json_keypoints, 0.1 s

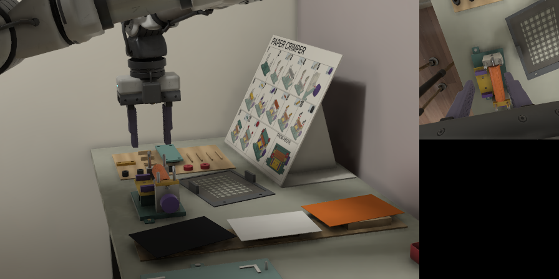R 458 308 843, 0 0 -100, 99 13 0, 51. Base. Camera 429 -958 1191, 11 96 -27, 99 -12 -3
{"arm": {"points": [457.9, 307.7, 962.8, 422.6, 303.3, 842.9, 492.7, 312.3, 842.8]}, "base": [0.0, 0.0, 0.000]}

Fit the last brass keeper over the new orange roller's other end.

{"arm": {"points": [442.2, 373.1, 962.8, 407.1, 369.2, 842.8, 477.3, 378.1, 842.9]}}
